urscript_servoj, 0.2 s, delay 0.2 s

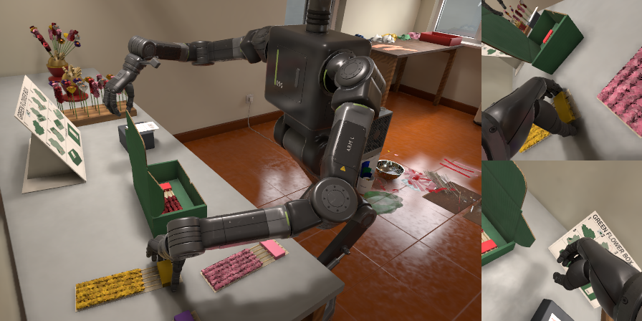R joints 54 62 -46 101 69 -66 11, 515 -323 981, 0 0 -100, 94 35 0, 21, tips 15 29 124, 21 65 125, 4 65 125, -13 66 121, -27 68 109. L joints 44 36 -44 64 88 -71 -90, 520 235 774, 17 -1 -99, 5 100 0, 83, tips 15 2 125, 21 -98 125, 4 -96 125, -12 -97 122, -28 -96 106. Torso joints 324. Base. Camera 656 831 1439, -41 -77 -50, -90 44 6
servoj([0.9401, 1.0870, -0.7991, 1.7615, 1.1995, -1.1561, 0.1856]) # right
rq_move(198) # right
set_thumb([0.015, 0.029, 0.124]) # right
set_index([0.021, 0.065, 0.125]) # right
set_middle([0.004, 0.065, 0.125]) # right
set_ring([-0.013, 0.066, 0.121]) # right
set_little([-0.027, 0.068, 0.109]) # right
servoj([0.7627, 0.6205, -0.7714, 1.1113, 1.5418, -1.2317, -1.5749]) # left
rq_move(34) # left
set_thumb([0.015, 0.002, 0.125]) # left
set_index([0.021, -0.098, 0.125]) # left
set_middle([0.004, -0.096, 0.125]) # left
set_ring([-0.012, -0.097, 0.122]) # left
set_little([-0.028, -0.096, 0.106]) # left
set_torso([0.324])
set_base([0.000, 0.000, 0.0000])

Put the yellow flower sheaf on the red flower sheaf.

servoj([0.9409, 1.0860, -0.7994, 1.7606, 1.1993, -1.1569, 0.1855]) # right
set_middle([0.004, 0.064, 0.124]) # right
servoj([0.7643, 0.6191, -0.7730, 1.1089, 1.5393, -1.2322, -1.5744]) # left
rq_move(118) # left
set_thumb([0.016, -0.025, 0.125]) # left
set_index([0.021, -0.083, 0.127]) # left
set_middle([0.004, -0.085, 0.125]) # left
set_ring([-0.012, -0.089, 0.122]) # left
set_little([-0.028, -0.091, 0.108]) # left
